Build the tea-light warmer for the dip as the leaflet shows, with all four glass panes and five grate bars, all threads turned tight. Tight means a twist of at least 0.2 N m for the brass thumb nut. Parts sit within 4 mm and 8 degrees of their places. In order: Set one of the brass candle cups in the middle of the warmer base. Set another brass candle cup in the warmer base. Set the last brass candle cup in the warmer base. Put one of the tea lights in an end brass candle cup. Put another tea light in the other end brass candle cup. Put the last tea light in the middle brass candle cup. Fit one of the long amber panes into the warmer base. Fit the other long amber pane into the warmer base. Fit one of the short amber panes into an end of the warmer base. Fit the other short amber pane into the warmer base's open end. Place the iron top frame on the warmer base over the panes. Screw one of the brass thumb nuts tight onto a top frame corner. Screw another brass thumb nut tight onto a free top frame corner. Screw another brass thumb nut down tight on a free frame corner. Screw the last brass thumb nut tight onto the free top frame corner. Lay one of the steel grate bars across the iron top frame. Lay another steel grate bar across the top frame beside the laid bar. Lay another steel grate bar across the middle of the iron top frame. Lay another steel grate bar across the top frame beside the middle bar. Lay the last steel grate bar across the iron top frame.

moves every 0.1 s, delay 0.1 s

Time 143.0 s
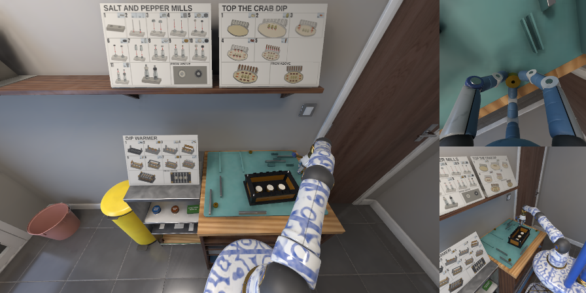C540 R632683403499599513586494551022t500481647i516510647m483510647e585606331

R487475478500489500500t500508496i489494495m509495495
R480473466499484500500t500508496i488493494m510494495
R476474461499481500500t500509496i487492494m512494495
R474474460499480500500t500510496i487491493m512493494
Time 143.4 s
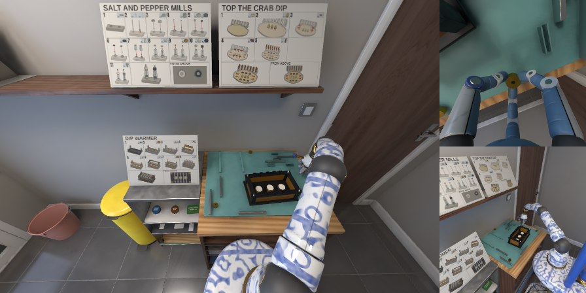C540 R627674395499599513578493562021t500482646i516510647m483509646e582585325

R476475460499480500500
R476475460499480501500i487492493
R475475459499480501500
R476476459499480501500
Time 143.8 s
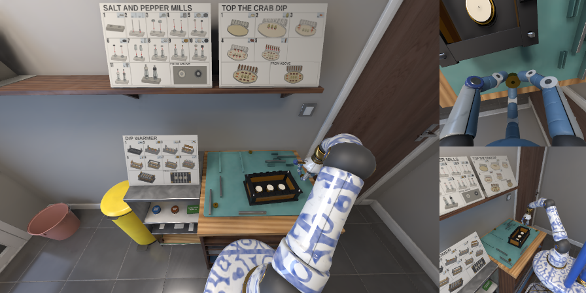C540 R616664378496599512557492582020t500482647i516509647m483509646e577564312

R477480462499481501500
R478485464499482501500
R484497474500487501500
R492508486500492501500
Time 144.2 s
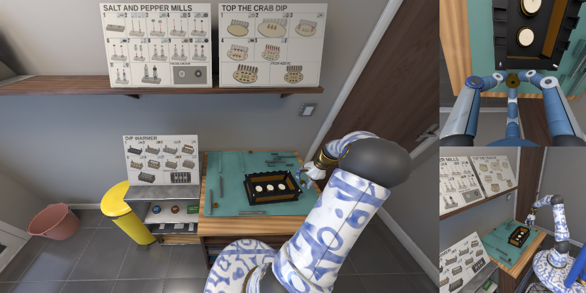C540 R606656362493599511532492594020t500482647i515509646m483509646e571551299

R497508494t500509496i489493494m511496495
R499503498499499501500t500507497i491494496m509497496
hold
hold
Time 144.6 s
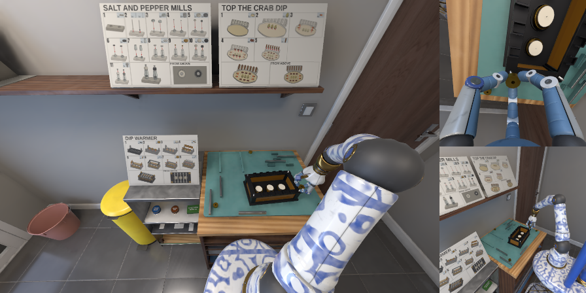C540 R604658358491599510525492596021t500482647i516509647m484510646e571550297

Ri490494495
hold
R500502499
R499506498
